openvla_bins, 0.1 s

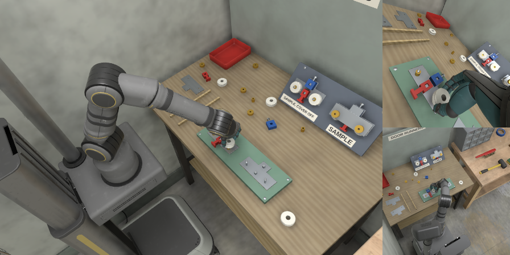R 128 44 1016, -4 66 75, 64 -56 53, 33, tips 13 15 104, 17 61 105, 3 62 105. Base. Camera 891, -17 -61 -77

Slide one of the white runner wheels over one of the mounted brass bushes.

128 129 129 128 128 128 59 128 128 128 128 128 128 128 128 128 128 128 128
